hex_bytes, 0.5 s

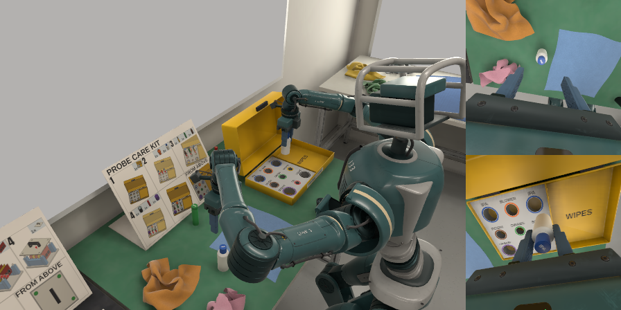R 223 807 1305, 0 100 1, 57 -1 82, 35. L -26 757 787, -2 100 0, 59 1 80, 70. Base. Camera 1753, 0 56 83, 100 0 0

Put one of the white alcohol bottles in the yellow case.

92A779975800800800B778008008008008008005CF800800800
